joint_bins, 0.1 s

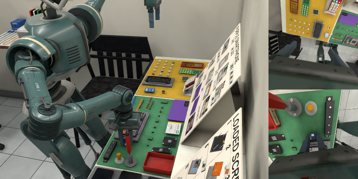R joints 78 53 -98 119 -105 79 -30, 372 -198 21, -1 0 -100, -99 -15 1, 24. L joints -12 122 30 110 125 -92 33, 365 337 320, 0 0 -100, 0 -100 0, 110. Torso joints 366. Base. Camera 698 -992 759, -28 81 -51, 95 29 -7

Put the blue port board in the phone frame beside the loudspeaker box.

129 124 131 129 130 131 138 51 128 128 128 128 128 128 128 255 128 128 128 128
